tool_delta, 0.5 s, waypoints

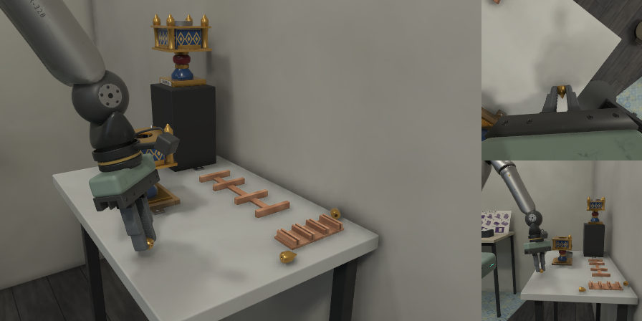R -147 324 570, 22 97 -6, -26 0 -97, 16. Base. Camera 357, 0 32 95, 100 -1 0

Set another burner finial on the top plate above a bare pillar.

R481451430498436497484 B500500500
